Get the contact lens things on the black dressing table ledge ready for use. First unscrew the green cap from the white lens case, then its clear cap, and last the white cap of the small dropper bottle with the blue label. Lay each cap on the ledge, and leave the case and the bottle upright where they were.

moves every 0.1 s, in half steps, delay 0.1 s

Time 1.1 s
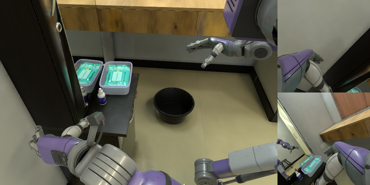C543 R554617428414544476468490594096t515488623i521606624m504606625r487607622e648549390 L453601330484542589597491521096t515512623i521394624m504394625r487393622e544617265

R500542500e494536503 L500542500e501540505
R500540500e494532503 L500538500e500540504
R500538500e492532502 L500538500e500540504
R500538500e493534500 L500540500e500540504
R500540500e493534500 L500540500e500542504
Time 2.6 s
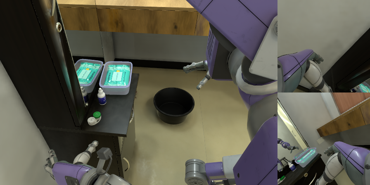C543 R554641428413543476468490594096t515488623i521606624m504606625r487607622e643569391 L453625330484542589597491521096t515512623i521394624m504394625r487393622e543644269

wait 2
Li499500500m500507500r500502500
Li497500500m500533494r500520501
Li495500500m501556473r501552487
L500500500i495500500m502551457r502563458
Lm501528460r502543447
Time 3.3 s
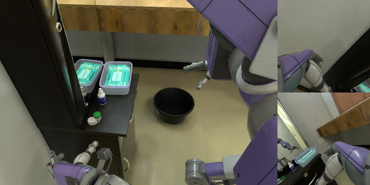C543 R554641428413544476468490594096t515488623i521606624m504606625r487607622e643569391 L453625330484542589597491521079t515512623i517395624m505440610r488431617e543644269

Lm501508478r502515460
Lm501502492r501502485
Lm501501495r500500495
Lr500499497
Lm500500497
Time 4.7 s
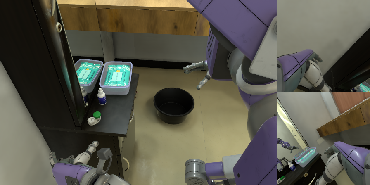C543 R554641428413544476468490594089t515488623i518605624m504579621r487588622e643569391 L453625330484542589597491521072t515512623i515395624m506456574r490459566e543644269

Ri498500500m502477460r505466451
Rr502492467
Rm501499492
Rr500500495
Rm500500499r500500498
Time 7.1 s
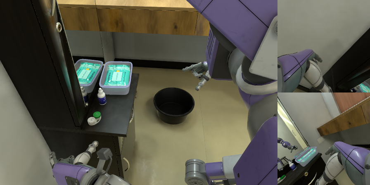C543 R551643426414543474467492594072t515488623i516605624m506544574r490540566e643572392 L453625330484542589597491521072t515512623i515395624m506456574r490459566e543644269

R438530468489490498500e492558505
R424530460489488496500e485570505
R409528453490486494500e481576509
R399522447490482494500e472582516
R392514443492480493500
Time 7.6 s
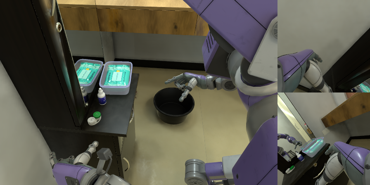C543 R528651414419542459455502589072t515488623i516605624m506544574r490540566e638592394 L453625330484542589597491521072t515512623i515395624m506456574r490459566e543645269

R390506442495480492500
R390494442498480492500
R397484446503480490500e436582522
R405474453507482492500e431574526
R417468463509486493500
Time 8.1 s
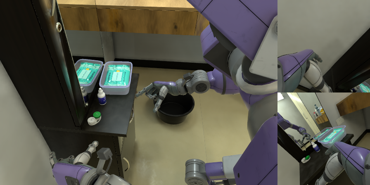C543 R500649398431548445440506580072t515488623i516605624m506544574r490540566e621616399 L453625330484542589597491521072t515512623i515395624m506456574r490459566e543644269

R430464470511488493500
R439460473511490493500
R451464480510494494500
R462468487511496497500
R473474491508498498500
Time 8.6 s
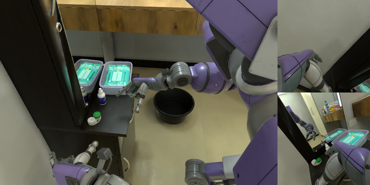C543 R484639392439557445434502575072t515488623i516605624m506544574r490540566e604628404 L453625330484542589597491521072t515512623i515395624m506456574r490459566e543645269

R481482496505498499500
R490490497
hold
hold
hold
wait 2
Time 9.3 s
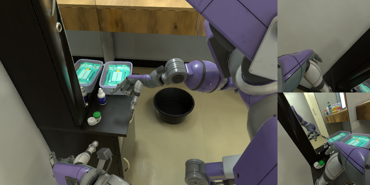C543 R482637391439559446434500575072t515488623i516605624m506544574r490540566e600630405 L453625330484542589597491521072t515512623i515395624m506456574r490459566e543645269

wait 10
R498502503501504498500t500505501i500495501 L502506508496506502500t500495502i500511502
R495504504502506497500t500511501i500489501 L504510516494510503500t500489502i500517502e485494475
R492506505505506496500t500512501i500489501 L506514522492514502500t500489501i500516501e476490462
R491508507503508495500t500513500i500488500 L506516525489518503500t500488500i500511500e473490470
R491508507503510495500t500512500i500487500 L506518529488520505500t500490500i500511500e475492483
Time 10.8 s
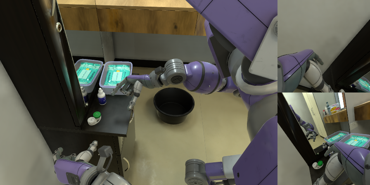C543 R481638392439561450437500578055t515499624i516594625m506544574r490540566e597632403 L454628334491547588599494513052t515501625i515412626m506456574r490459566e539643263

R490508508504510493500t500513500i500487500 L507518532488520505500t500489500i500512500e474492489
R490510508504510493500t500514500i500487500 L508520533486520504500t500489500i500510500
R489512507504512493500t500502500i500498500 L510522534486522504500t500490500i500505500
R489512507504512493500t500504500i500495500m500500499r500500498 L510522534485524505500t500490500i500503500
R488512509506512494500t500499500i500498500m499500500r500500499 L509524536485526505500t500499499i500505499
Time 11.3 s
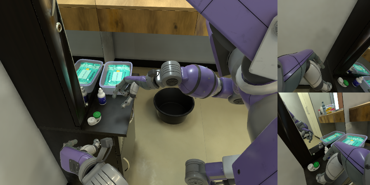C543 R478641395438566458445501584032t515514624i516579625m506544574r490540566e591637398 L457634343506557582600499493030t515485625i515425626m506457574r490459566e531641261

R488512509507512492500t500503500i500495500m500500501r500500501 L510522538485526505500t500501500i500501500
R487512506505512491500t500504500m500500501r500500501 L511522537485524505500t500498500
R487512506504512493500t500501500i499500500 L511522537485522505500t500495500i500503500m500500499
R490512506504512493500t500504500i500496500m500500499r500500499 L511522537486522504500t500498500i500499500m499500500
R490510506504512493500t500502500i500499500r500499500 L510522534486522504500t500499500m500500501
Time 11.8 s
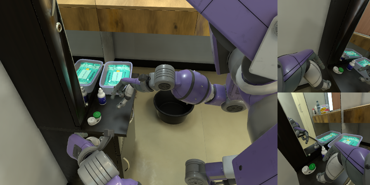C543 R474645397439573469455501590027t515517624i515575625m506544575r490540566e584641393 L460641353521569569595501470023t515481624i515428625m506457574r490459566e522638264

R488510505504510493500t500503500i500497500r500500499 L511520532488522505500m500500501
R488510505503508495500t500501500i500501500r500500501 L510518529489520503500t500499500
R491508504502508497500m500500501 L509516524491514504500
R491508504 L510516522495508501500
R494506503501502498500 L509514519
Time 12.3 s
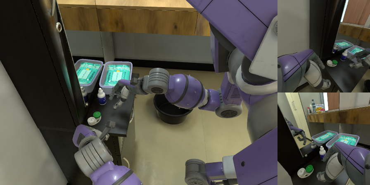C543 R471647399440576476463500593024t515520624i515573625m506544574r490540566e579643389 L464646361529576557589500454024t515480624i515426625m506457575r490459566e517636268

hold
R500502500
hold
L500500500
R496502500
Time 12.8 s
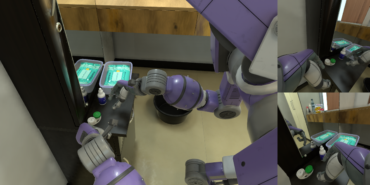C543 R471648399440577477464500593024t515520624i515574625m506544575r490540567e578643389 L465647363530576557589500454024t515480624i515426625m506457575r490459566e518636269

R478514494
R459526487500498500500
R450530482
R450530482e461504491
R458528484e468500507
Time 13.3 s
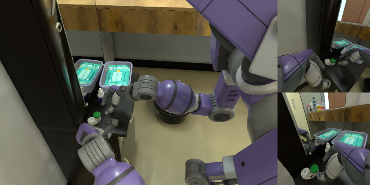C543 R459655395440577476463500593024t515520624i515574625m506544575r490540567e570644387 L465647363530576557589500454024t515480624i515426625m506457575r490459566e518636269

R467526490e475496518
R479522492e486498512
R487516495t500503500i500498500
R495510497500498500500t500509500i500492500
Rt500503500i500496500
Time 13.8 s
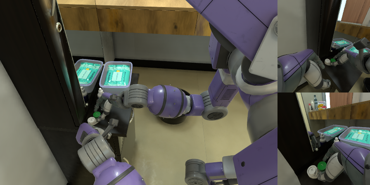C543 R455660394441577476462500593020t515523625i516571625m506544575r490540567e566644389 L465648363530576557589500454024t515480624i515426625m506457575r490459566e518636269

R499500502t500505499i500495499m500500498r500500498
Rt500509498i500492498m500500497r500500497
R500500500500498500500m500500497
Rm500500497r500500497
Ri501493499m500500497r500500497
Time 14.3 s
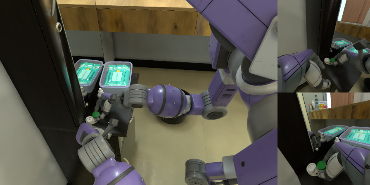C543 R455660394441577475461500592015t515526624i515568625m506544571r490540563e566643389 L465647363530576557589500454024t515480624i515426625m506457575r490459566e518636269

Rm500500497
Rm500500497r500500497
hold
Rm500500497r500501497
R505492499 L501502503e496498495
R515486495500498500500m500500497r500501498 L501504505e492494493
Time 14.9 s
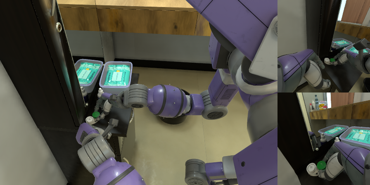C543 R455659394441577475461500592015t515526624i515568625m506544566r490541558e566643389 L465648363530576557589500454024t515480624i515426625m506457575r490459566e517636269

R527490490 L501506505e492494493
R538496487500496500500m500501498r500501498 L502508508e492496493
R544498484500496500500 L504508509
R549498485500496500500 L501508510
R549498485500496500500 L504508509
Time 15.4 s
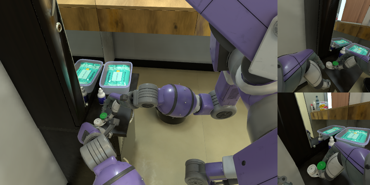C543 R466658390442577473458500591015t515526624i515568625m506545563r490542556e577643389 L465650365530576557589500454024t515480624i515426625m506457575r490459566e516635268

R547500484500496500500 L504508509
R541504485500496500500 L504508509
R535506488e539490505 L502508508e493496496
R522510494500498500500e525492505 L500506507e489492491
R508514498e513496501 L500506504e491492492
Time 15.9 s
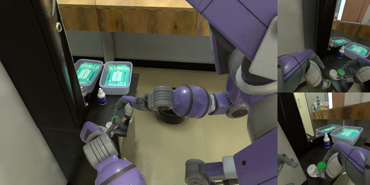C543 R476659387442577472456500590015t515526624i515568625m506545563r490542556e588641389 L466652367530576557589500454024t515480624i515426625m506457575r490459566e515634268

L501504503
R501504498
hold
hold
Rt500505499i501494499r500501500 L505512524499512502500
Rt500502500i500498500 L507526546499524502500
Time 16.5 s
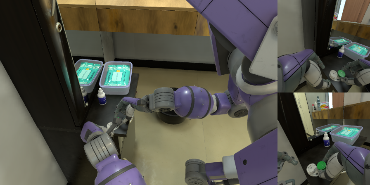C543 R476660386442577472456499590015t515527624i515568625m506545563r490542556e589640389 L467653369532577556587500451024t515480624i515426625m506457575r490459566e513634269

R500504500500502500500t500499500i500501500r500499500 L509528547500524500500
Rt500499500i500501500r500499500 L507524535500516500500
Rt500498500i500502500 L507522523500508500500
R498500499500504500500t500497500i500502500 L506518513t500497500i500503500
R497500498500518500500t500497500i500503500e486510469 L504510505t500491500i500508500
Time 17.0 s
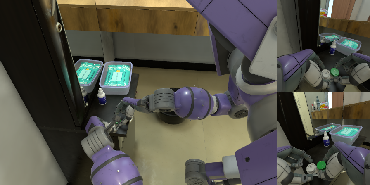C543 R476660386442576473457500591019t515524624i515570626m506545563r490542556e588641387 L469660378539577551580500440023t515480624i515426625m506457575r490459566e510632276

R494500494500530500500t500503500i500497500m500499511r500498510e476512465 Lt500497500i500505500
R496500495500520500500t500505500i500495500e482508483 Lt500494499i500506499m500500498r500500499
Rt500501500 Lt500491498i501510498m500500497r500500497
Rt500503499i500497499 L502500501500498500500t500489497i501512497m500500497
Rt501508498i501494498m500500499r500501499 Lm500500497r500500497
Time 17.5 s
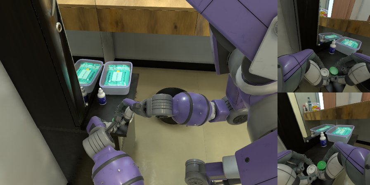C543 R476660386438576481470500596019t515522624i515568625m507544574r490540566e585643383 L469660378538577552580500440013t515472624i515432625m506457572r490459563e511632276

R500500500500498500500t501510498i501493498m500500497r500500497 Lt501490498i501512497m500500497r500500497
Rr500500497 L500500500m500500497
Rm500500497r500500497 Lm500500497r500500497
Rt501508499m500500497 Lt501492498i501509498m500500497
Rm500500497r500501498 Lt501495499i501506499m500500497r500499497
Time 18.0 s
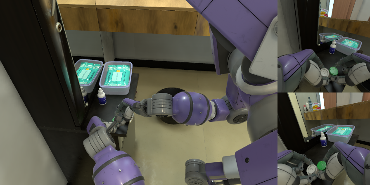C543 R476660386439576480469500595017t515524624i516567625m507544569r490540561e585643383 L469660378538577552580500440013t515473624i515432625m506456567r490459559e511632276

Rr500501498 Lt501496499i501504499
Lt501494499i501506499m500499499r500499499
Lt501493498i501508498m500499499
R497502501500496500500r500500501 Lm500499499r500499499
R496502502500476500500m500500501 Lm500499498
R497502505500456500500
R496502507500448500500t500508498i501493499e510456620 Lt501492499
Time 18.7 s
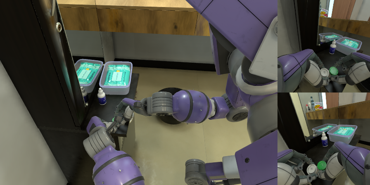C543 R475660386442577473458500591016t516525624i515567625m507544568r490541561e587640394 L469660378538577552580500440014t515473624i515432625m506455564r490457557e511632276

R495500504502446501500t499509498i501491498m500500499e500444626 Lr500500499
R496500502500444500500t499510498i501489498r500500499
R496500502498444499500t499510498i502487497m500500498
R495498504498446499500 Lt501489497i502510498
R495500501500446500500t500512497i502485496m500501498r500501498
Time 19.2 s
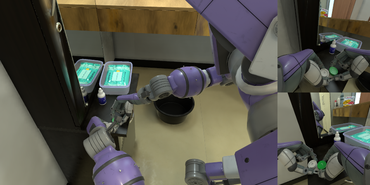C543 R475660386463577448418500558014t515527624i515567625m507544567r490541560e583621426 L469660378538577551580500441015t515473624i515433625m506455563r490457556e511632276

R496500500499444502500t501514496i502484495 Lt501488497i501511498
R496500500498446499500t501516496i502483495m500501498r500501498 Lt501487497i501512497
R495500504498456499500t502517496i503482495 Lt502485496i502514496
R496500507498466499500t502518495i503481494m500500498r500501498 L500502500t502489497i502511497m500500499r500499500
R497500505500468500500t501516496i502484496 Lt501493498i501507498
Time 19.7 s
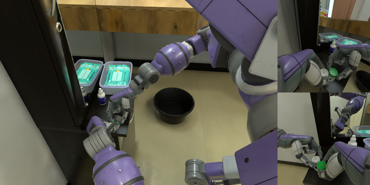C543 R475660386491577437401500514014t515527624i516566625m507545565r490543558e566597443 L469660379538577552580500440013t516472624i515433625m506455563r490457556e511633277

R497498501500478500500t499507498i500493498m499500500r500500499
Rt499500500i499500500m500500501r500499501 Lt498491498i501510498
Rt499499500i500501500 Lt498489497i502512497
Rt499498500i500501500 Lt498487497i502514497
Rt499498500i500502500 Lt500489497i502512497
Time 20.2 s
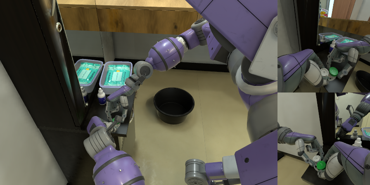C543 R475660387498577436400500502017t515525625i515568626m507545565r490542557e564596444 L469660378538577552580500441013t516472624i515432625m506455562r490456556e511633276

Rt499496500i500504500 Lt500493499i501508499
Rt500497500
Rt500497500m500500501r500500501
Rm500499505r500499504 Li501508498
R499500497m500499507r500499505
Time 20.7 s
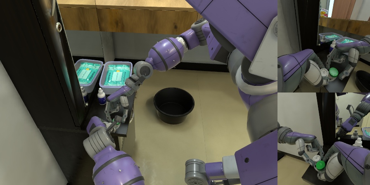C543 R475660387499577436400500502022t515521625i515572625m507545565r490542558e564596444 L469660378538577552580500440014t515472624i515433626m506455562r490456556e511632276

Rm500499507r500499505
Rr500499504
Rm499500503r500499503
hold
Rr500500501 Lt500495499i500504499
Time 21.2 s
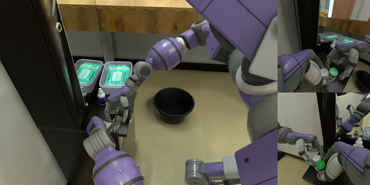C543 R475660386499577436400500502022t515521625i515572626m506543574r490540565e564596444 L469660378538577552580500440014t515472624i515433625m506455562r490456556e511632276

Rr500500501 Lt500499500i500501500
Lt500501500i500499500
L500500500500502500500t500502500
Lt500502500i501498500
Lt500503500
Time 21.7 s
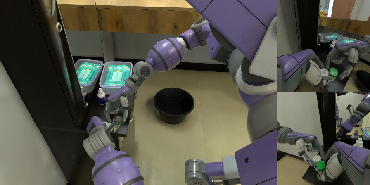C543 R475660386499577436400500502023t515521625i515573626m506543574r490540566e564596444 L469660378539577551580500440017t515475624i515430626m506455562r490456556e511632276

L498500499500506500500t500505500i500496500m500501503r500501503
L495500497500516500500m500502507r500503506
L490500497500520500500t499494500i499506500m500501511r500503510
Lt500494500i500506500
L498500499i500506500
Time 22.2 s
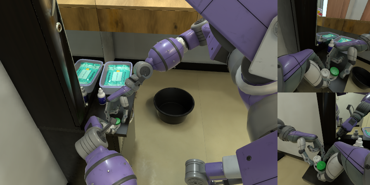C543 R475660386499577436400500502023t515521625i515573626m506543574r490540566e564596444 L468660378544577547573500432016t515474625i515431626m507457572r490460565e507630277

hold
L500500500500498500500t500494498i501508498r500500499
Lt500495498i501507498m500500497r500500497
L500500500500498500500t500495499
Li500505499m500500497r500500497
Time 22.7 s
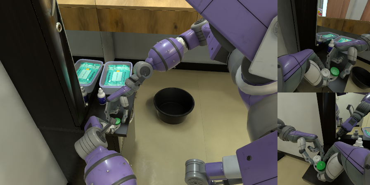C543 R475660386499577436400500502023t515521625i515573626m506543574r490540566e564596444 L468660378543577547574500432015t515475624i515433625m507456571r490460564e507630277

Li500504499m500500497r500500497
hold
hold
hold
R502502501500514500500
R504502500500526500500 Lt500494499i501506499m500500499r500499499
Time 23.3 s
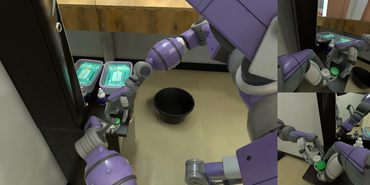C543 R475660387496577436400500506023t515521625i515573626m506543574r490540566e564596444 L468660378543577547574500433015t515474625i515432625m507456569r490460561e507630277

R505500496500528500500
R503500495500530500500 Lm500500498r500499498
R504500498500532500500
R504500498500538500500
R504502493500560500500
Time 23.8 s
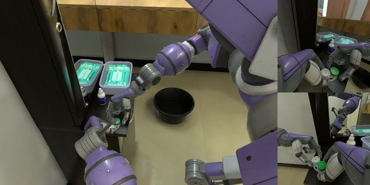C543 R475660386477577440406500535023t515521625i515573626m506543574r490540566e574606439 L468660378543577547574500433015t515474625i515433626m507456566r490458559e507630277

R507502492500582500500
R508500495502592501500
R505500491502594501500e521624311
R503500488500592500500e488594309
R502498485500578500500t500505500i500496500e468562337
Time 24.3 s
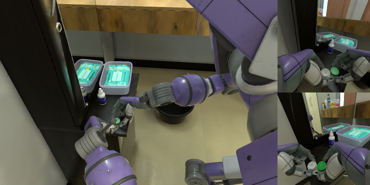C543 R476660386442576471455500589023t515520625i515573626m506543574r490540566e585639396 L468660378543577547574500433015t515474625i515433626m507456566r490458559e507630277

R501500487501546498500t500506500i500495500
R498500492i500494500
Rt500500499i500494500
R498502496500498500500t501503499i500497499
R498502496t501508498i501494498m500500499r500500499
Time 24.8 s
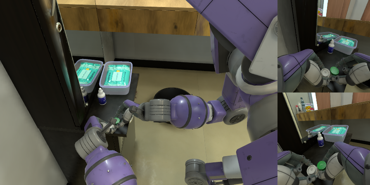C543 R476660385437577488482500598018t515523625i515568626m506543574r490540566e582643384 L468660378543577547574500433014t515474625i515432626m507456566r490458559e507630277

R498502499500490500500t501511498i501492497m500500497r500500497
R496500502500464500500t501509499i501493499
R496500507500442500500t501509499i501493499m500500497r500500497e523462614
R496500507500436500500i501492498m500500497r500500497e517444636
R495500504500434500500t500509498i501490497m500500497e503428636 Lt502494499
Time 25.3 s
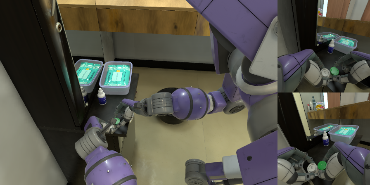C543 R475660385444577470453500588014t515526624i516567625m506543571r490540563e585636404 L468660378543577547574500433014t515474625i515432626m507456566r490458559e507630277

R495500504499432502500t500510498i501488497m500500497r500500497
R495500504499434502500t500512497i501488497m500500497r500501497 Li501507498
R494500503500434500500t501512497i502487497m500500497 Lt502492498i501508498m500500499
R494498503498438499500 Lt502490498i501509498m500499498r500499499
R495498504498450499500m500501497r500501498 Lt502489497i501510498r500499498
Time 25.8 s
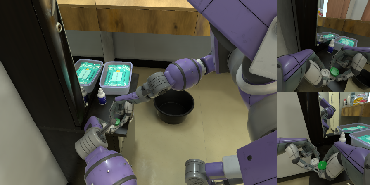C543 R475660385472577443410499543014t515527624i516567625m506543566r490541558e576609436 L468660377543577547574500433014t515474624i515433625m507456566r490458559e507630277

R496500502498460499500 Lt502487497i501511498m500499498
R496500500498466499500 Lt503486497i502512497r500499498
R496498502500474500500t501507499i501493499 Lt503488497
Rt500501500i500499500m500499501r500500501e478474510 Lt502489497i501510497m500500499
R500500500t500499500i500501500 Lt501493499i500506499
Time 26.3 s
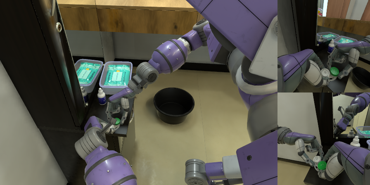C543 R475660385492577437401500512015t515526624i516567626m506544563r490542557e564594444 L468660378543577547574500433014t516473624i515433626m507455564r490457556e507630277

Rt500499500i500502500 Lt500494499i500505499m500501501r500501501
Rt500498500i500502500 Lr500501502
Rt500498500i500502500 Lm500501502
Rt500497500i500503500
Rm500500504r500499503
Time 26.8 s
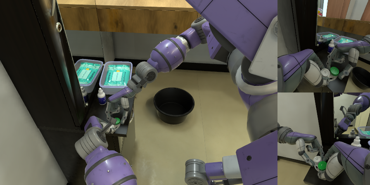C543 R475660385492577437401500512019t514523624i516571626m506543564r490542558e564594444 L468660378543577547574500433014t516474625i515432626m507456565r490458558e507630277

Rm500500506r500499505
Rm500500506r500499506e504506498
Rt501499500m500500506r500499505e513518494
Ri499501500e519530488
Rr500500502e523536485
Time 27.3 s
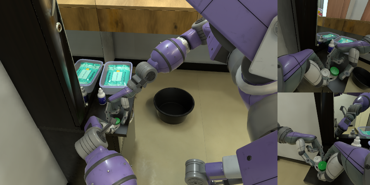C543 R475660385492577436401500512022t515521624i516572626m506543572r490540564e566598443 L468660378543577547574500433014t516474625i515432626m507456565r490458558e507630277

Re523540481
Re526546476
Re526550471
Re525554466
Re523560458
